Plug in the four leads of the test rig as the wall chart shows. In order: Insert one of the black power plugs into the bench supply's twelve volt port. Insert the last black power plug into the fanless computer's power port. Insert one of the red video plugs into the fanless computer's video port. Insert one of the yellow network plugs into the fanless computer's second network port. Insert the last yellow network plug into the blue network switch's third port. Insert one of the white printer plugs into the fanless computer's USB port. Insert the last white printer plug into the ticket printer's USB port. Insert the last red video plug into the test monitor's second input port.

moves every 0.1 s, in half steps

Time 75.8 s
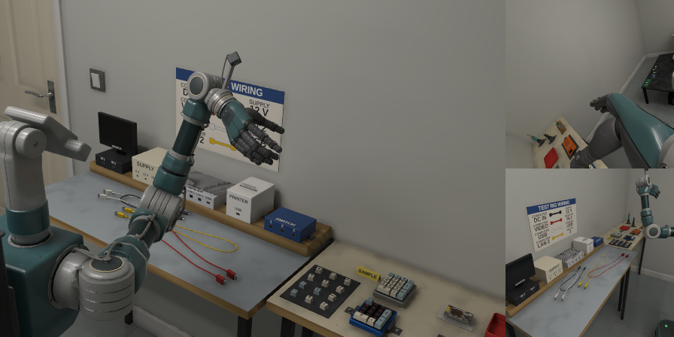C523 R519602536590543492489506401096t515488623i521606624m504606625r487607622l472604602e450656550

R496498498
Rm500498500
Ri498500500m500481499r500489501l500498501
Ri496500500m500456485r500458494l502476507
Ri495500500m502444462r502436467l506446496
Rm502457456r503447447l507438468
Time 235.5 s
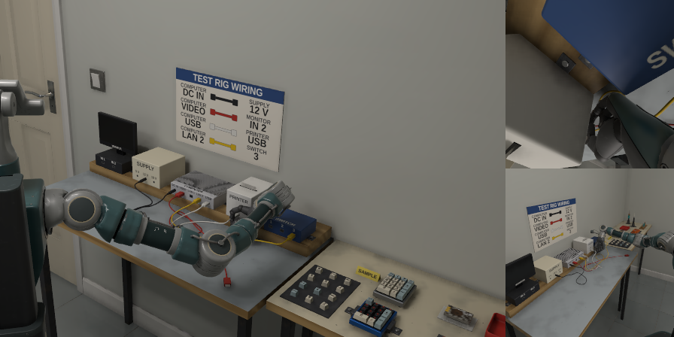C523 R492710640414515549509599486000t516542606i519555609m507545563r489543556l478542551e484687551

Rt501488500i499509499m499501508r501497507l501498507
Rt501486501i498512499m500499509r500498508l500498504
Rt501485502i498513500m500500505
R504496494t501493501i499506501m500500502r500501503l500500502
R511494487t500499500m500500501r500500502
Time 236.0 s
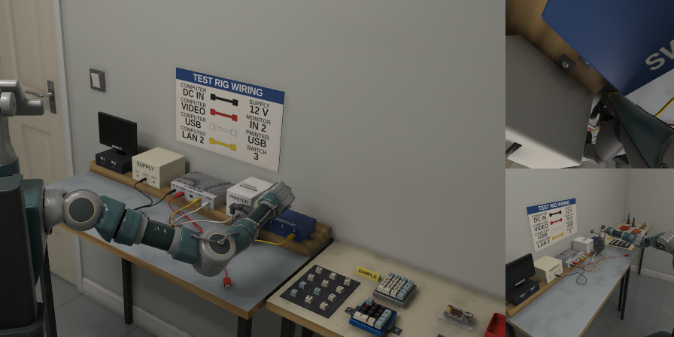C523 R493710639414515549509599486014t518526607i517567607m506544573r490540565l478539556e484686551

R522492476t500502500i500499501r500500501
R530488466i500499500l501500502e508484495
R525476456e509482481
R512462447e508486467
R496452442e505490456
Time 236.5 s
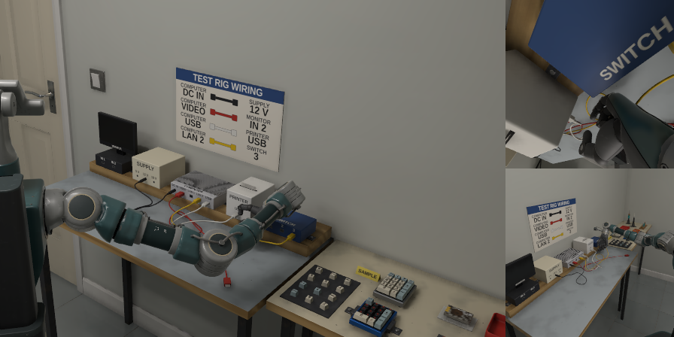C523 R499706632414515549509599486012t518528607i517566608m506544574r490540566l479539559e485684546

R484446443e505486450
R483456455500498500500e501490460
R488470469
R493486486
R496494496
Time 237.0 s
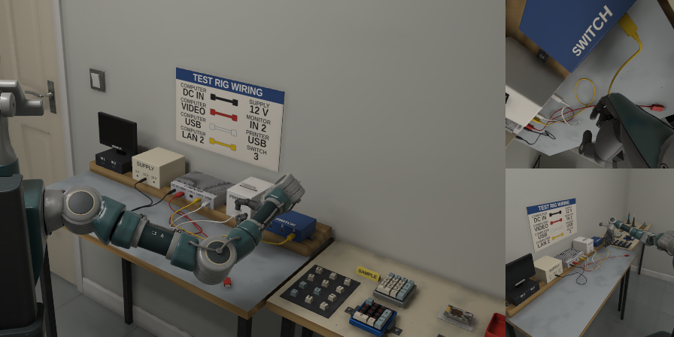C523 R497695620414515549510599486012t518528607i517566608m506544574r490540566l479539559e485683537

hold
hold
hold
R498494500
R498484500e500482504
R496474500e500470504
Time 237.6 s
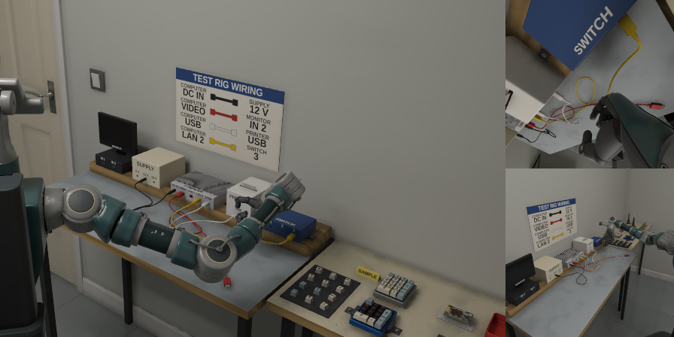C523 R497692620414515548509599486012t518528607i517566608m506544574r490540566l479539559e485682537

R496466500e500460502
R498458498e502456504
R498446498e502452506
R498444500e502452506
R496454500e502456506
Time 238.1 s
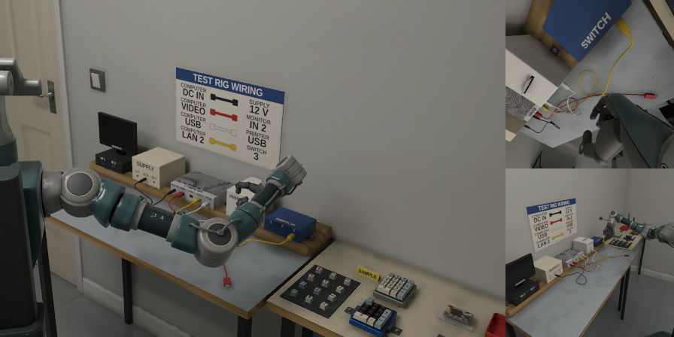C523 R497680620414515548509599486012t518528607i517566608m506544574r490540566l479539559e485670537

R498460500e500460504
R498462500e500460504
R498460500e500458504
R496456498e500456504
R496454498e500454504
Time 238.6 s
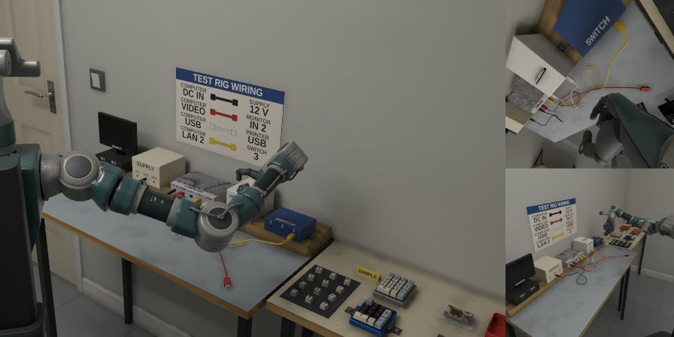C523 R497669620414515548509599486012t518528607i517566608m506544574r490540566l479539559e485660537

R498454500e500452504
R498456500e502452504
R498458500e502456504
R498462498e500460504
R498460498e500458504
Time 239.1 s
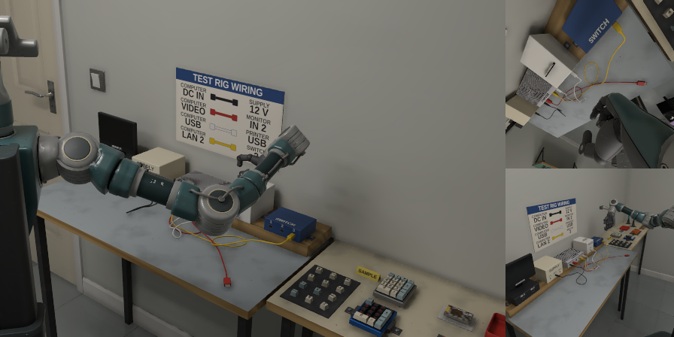C523 R497658620414515548509599486012t518528607i517566608m506544574r490540566l479539559e485648537

R496458500e500456504
R496456500e500456504
R496456500e500456504
R498458498e500456504
R498458498e500454504
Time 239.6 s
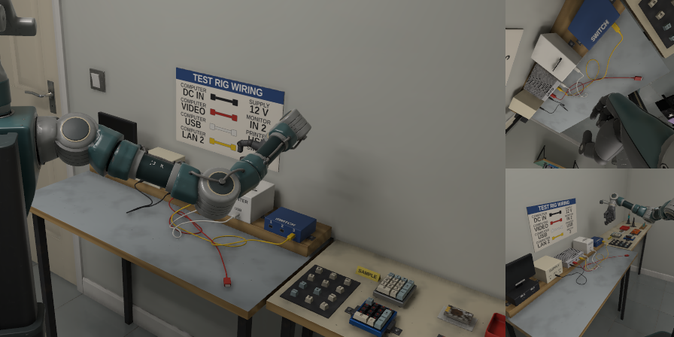C523 R497647620414515548509599486012t518528607i517566608m506544574r490540566l479539559e485637537

R498458498e500452504
R496462500e500454502
R496472500e500462502
R496482500e500476504
R498492498e502488504
